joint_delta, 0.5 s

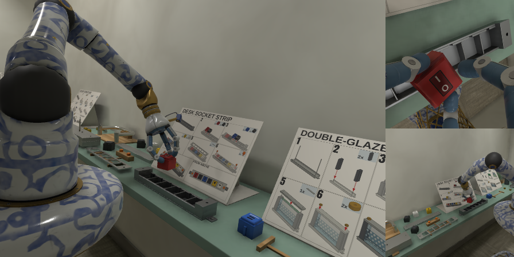R joints -89 50 -59 109 11 47 154, 434 195 121, 27 -49 -83, -57 -77 27, 39, tips 0 -32 147, 16 9 143, -27 17 146. Torso joints 541. Base. Camera 68 -515 338, 53 84 -15, 85 -52 10

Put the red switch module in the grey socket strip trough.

R478627440340649723586485t500510498i500500500m508488496 B500500500
